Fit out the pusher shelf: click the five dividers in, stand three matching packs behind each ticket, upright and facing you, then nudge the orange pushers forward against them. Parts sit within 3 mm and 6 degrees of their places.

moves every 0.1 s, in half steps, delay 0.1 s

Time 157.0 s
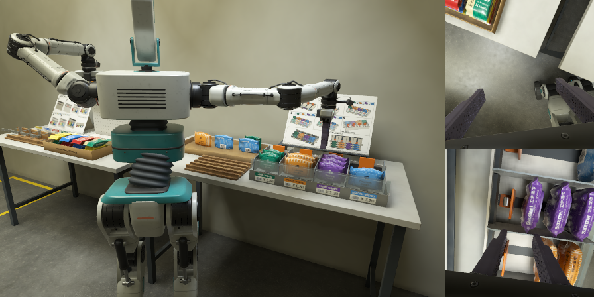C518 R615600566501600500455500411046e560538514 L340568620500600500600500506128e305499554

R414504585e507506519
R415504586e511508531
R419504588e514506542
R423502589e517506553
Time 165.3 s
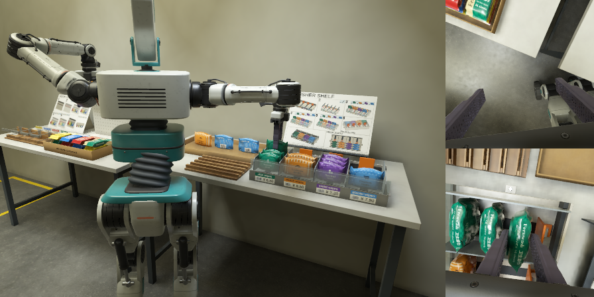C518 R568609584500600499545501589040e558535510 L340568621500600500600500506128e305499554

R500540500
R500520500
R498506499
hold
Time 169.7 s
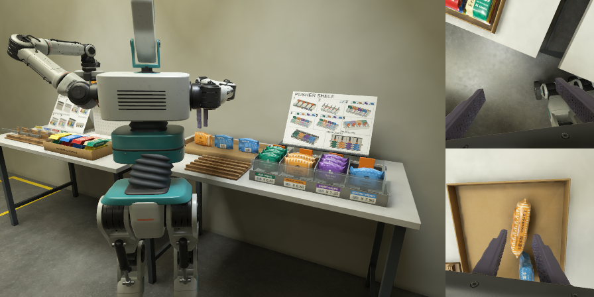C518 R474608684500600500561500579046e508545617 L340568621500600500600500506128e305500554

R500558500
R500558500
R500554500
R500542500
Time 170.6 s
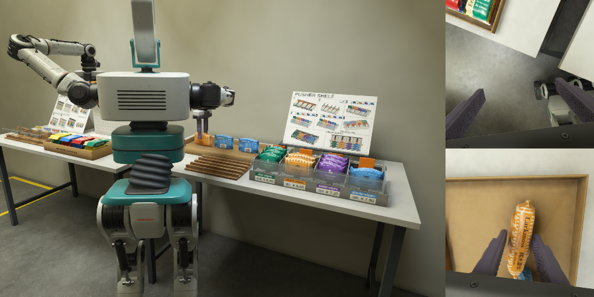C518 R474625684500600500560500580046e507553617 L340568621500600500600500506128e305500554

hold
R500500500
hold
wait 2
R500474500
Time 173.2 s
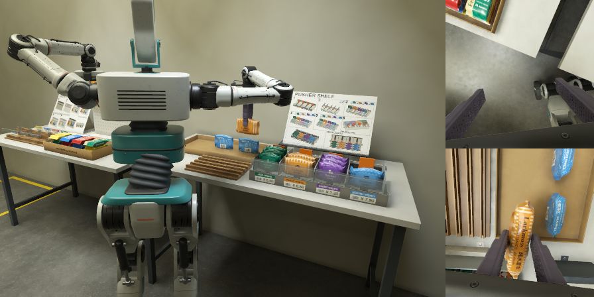C518 R539590625500600501552499585040e564541556 L340568621500600500600500506128e305500554

R587498417499496502500
R587498417499496502500e496502408
R588498416498496499500
R589498419
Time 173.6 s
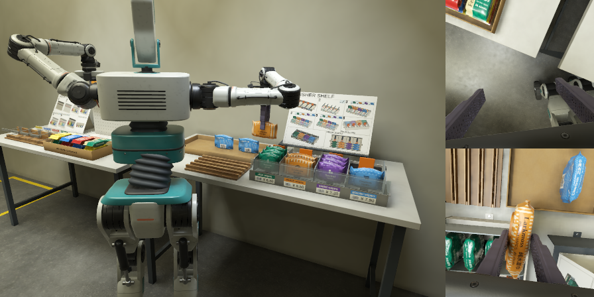C518 R558590606499600500550500587040e565540533 L340568621500600500600500506128e305500554

R587496417498498499500e480484426
R588496416500496500500e476476429
R588496416e475472437
R587496420499496497500
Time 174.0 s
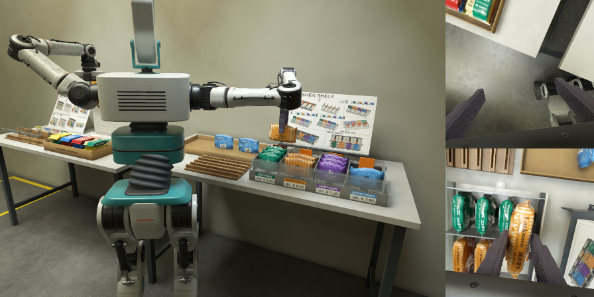C518 R578590588499600500547500588040e561538516 L340568621500600500600500506128e305500554

R580498425
R562500442498498499500
R542498460498498499500
R522498480
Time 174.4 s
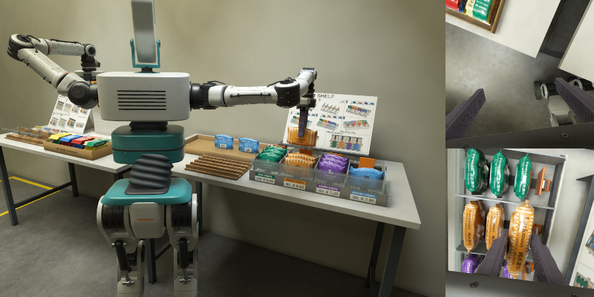C518 R595590572499600500546500589040e557535508 L340568620500600500600500506128e305500554

hold
hold
hold
R497524501
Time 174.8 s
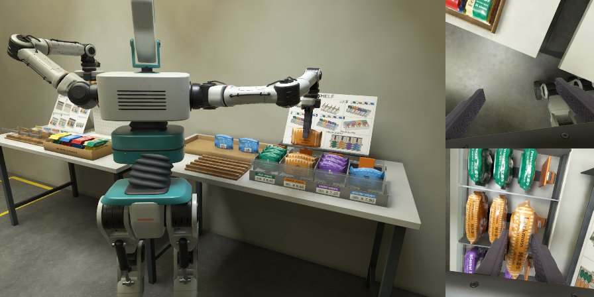C518 R597590570500600500545500589040e557535508 L340568621500600500600500506128e305500554

R497552501
R498568499e496516491
R500572500e499518494
R500570500e499512497
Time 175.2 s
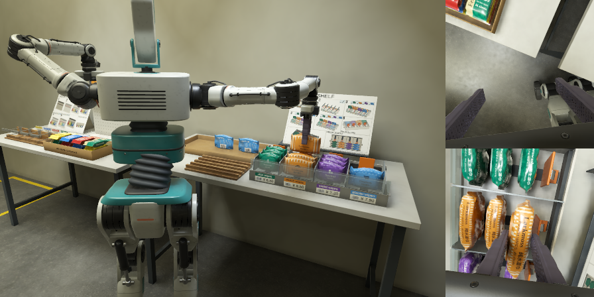C518 R597597570500600500545500589040e557536507 L340568621500600500600500506128e305500554

R500562500e502512501
R500550500
R500538500
R500520500
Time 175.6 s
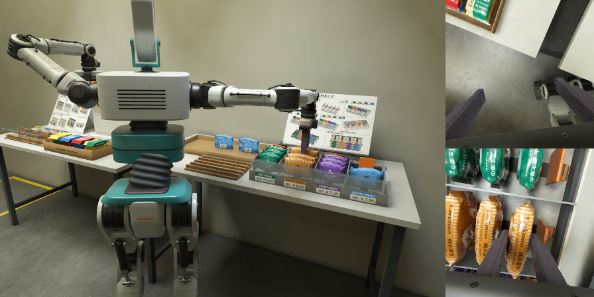C518 R597613570500600500545500589040e557539507 L340568621500600500600500506128e305499554

hold
hold
R499502502500500500506
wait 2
R500502500
hold
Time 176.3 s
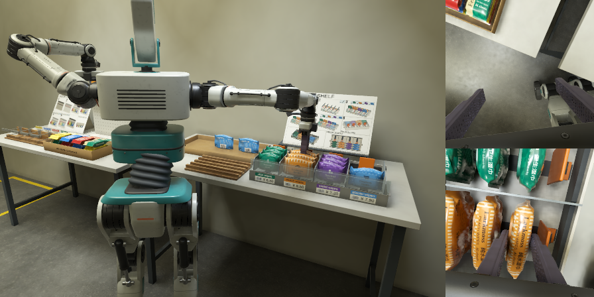C518 R597616570500600500545500589040e557539507 L340568620500600500600500506128e305499554

hold
hold
hold
R500472500
R495442504
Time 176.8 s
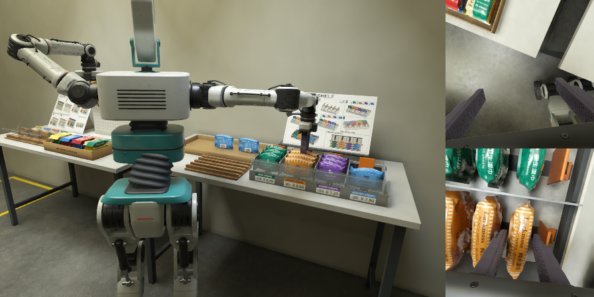C518 R597615570500600500545500589046e557539507 L340568621500600500600500506128e305499554

R478428524
R459432547e508498517
R436460573
R423488589
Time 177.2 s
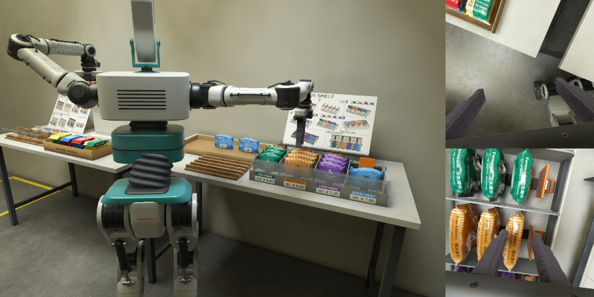C518 R591601577501600500545500589046e558537508 L340568620500600500600500506128e305499554

R417502595
R417504595
R418504593502500501500
R418502593
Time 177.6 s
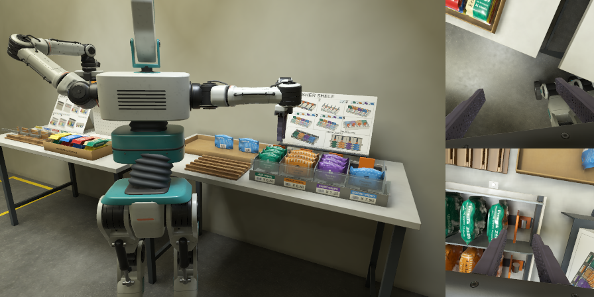C518 R572601597501600499545500589046e562537521 L340568621500600500600500506128e305500554

R417502595
R417502595
R418504593
R418504593502502501500
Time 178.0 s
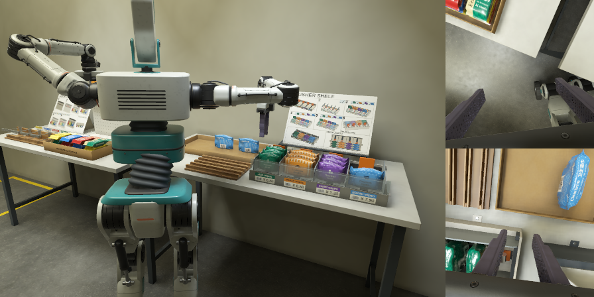C518 R554601618500600500545500589046e566540541 L340568621500600500600500506128e305500554

R417502595
R417502595
R417502595e467508609
R418502593
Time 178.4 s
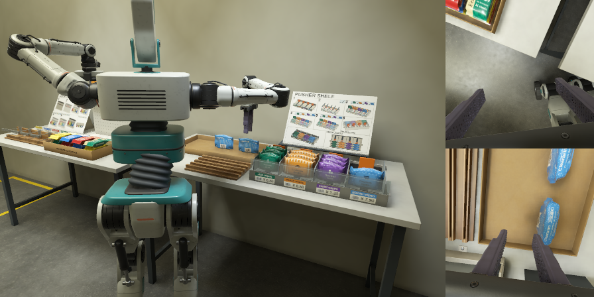C518 R536602638500600499546501589046e562544566 L340568621500600500600500506128e305500554

R420502594
R418504593
R418504593
R425508586
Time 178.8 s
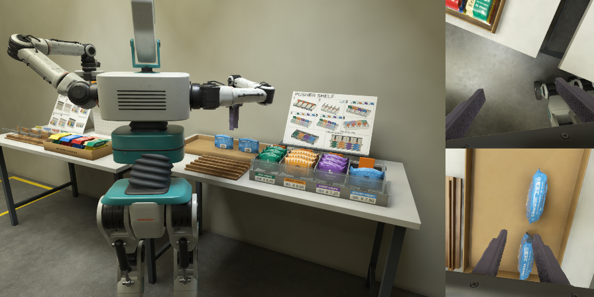C518 R520603656500600499546501589046e550545589 L340568621500600500600500506128e305500554

R447520562
R471528536
R489522514
R498508503
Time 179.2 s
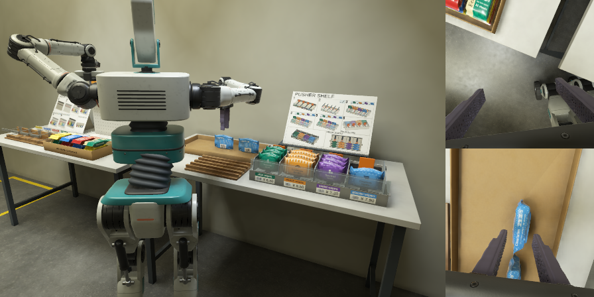C518 R507607670500600500546500589046e538547602 L340568621500600500600500506128e305500554

hold
hold
R500522500
R500546500500498500500
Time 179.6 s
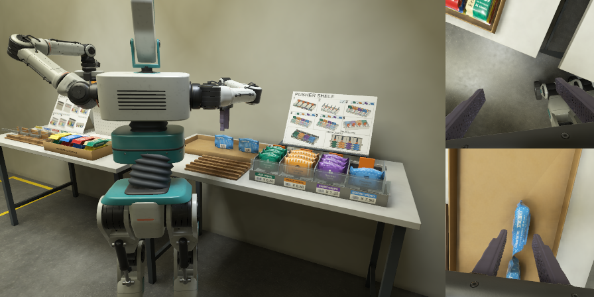C518 R507608671500600500546500589046e537547602 L340568620500600500600500506128e305500554

R500558500
R500558500
R500552500
R500542500
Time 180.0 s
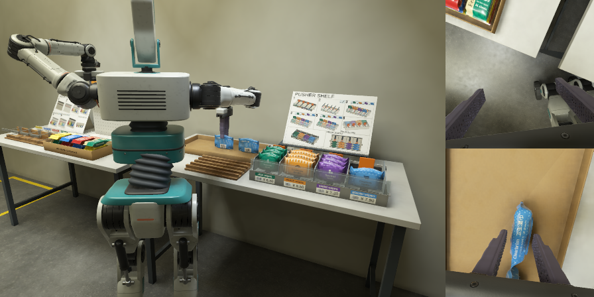C518 R507620670500600500545500589046e537552602 L340568621500600500600500506128e305500554

R500524500
R500508500
hold
hold
R500500500500500500492
